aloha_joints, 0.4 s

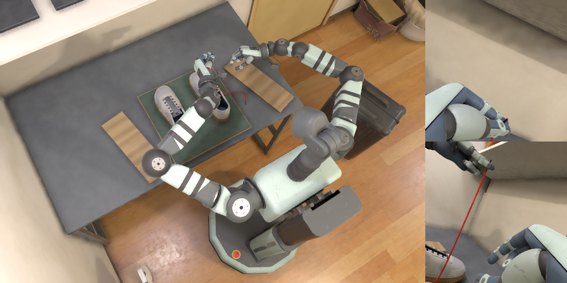R joints 86 57 95 93 17 -29 -70, 563 -111 981, -2 73 -68, 66 52 54, 8, tips 13 24 104, 13 54 105, 6 36 62, -8 34 56. L joints 115 39 89 115 43 36 33, 568 4 1131, 43 -86 -27, -90 -44 -1, 0, tips 11 -38 105, 14 -45 106, 5 -38 55, -8 -36 48. Torso joints 640. Base. Camera -35 455 2260, 26 -23 -94, -52 -85 6
[2.015, 0.680, 1.547, 2.013, 0.748, 0.635, 0.569, 0.00, 0.011, -0.038, 0.105, 0.014, -0.045, 0.106, 0.005, -0.038, 0.055, -0.008, -0.036, 0.048, 1.498, 0.990, 1.652, 1.623, 0.299, -0.506, -1.217, 0.10, 0.013, 0.024, 0.104, 0.013, 0.054, 0.105, 0.006, 0.036, 0.062, -0.008, 0.034, 0.056, 0.640, 0.000, 0.000, 0.000]

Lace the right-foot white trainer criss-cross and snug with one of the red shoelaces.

[2.013, 0.680, 1.546, 2.014, 0.745, 0.637, 0.567, 0.00, 0.014, -0.048, 0.102, 0.015, -0.036, 0.102, 0.005, -0.038, 0.055, -0.008, -0.036, 0.048, 1.342, 1.092, 1.764, 1.789, 0.138, -0.337, -0.961, 0.10, 0.013, 0.025, 0.104, 0.013, 0.054, 0.105, 0.006, 0.036, 0.062, -0.008, 0.034, 0.055, 0.640, 0.000, 0.000, 0.000]
